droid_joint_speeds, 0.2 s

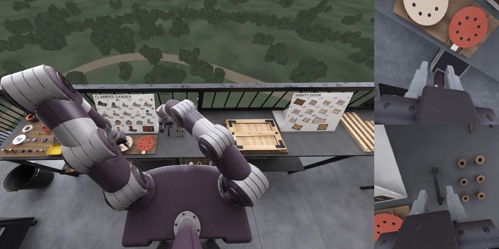R joints -38 66 15 58 -12 33 49, 502 127 81, 18 0 -98, -2 -100 0, 36. L joints 35 36 -3 137 0 11 -15, 297 359 191, -1 0 -100, 34 -94 0, 34. Torso joints 789. Base. Camera 12 1 870, 53 -2 -85, -3 -100 0

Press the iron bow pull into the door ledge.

[0.01, 0.18, 0.02, -0.11, -0.03, -0.11, -0.01, 0.62, 0.00, 0.00, 0.00, 0.00, 0.00, 0.00, 0.00, 0.64, 0.000, 0.000, 0.000, 0.00]
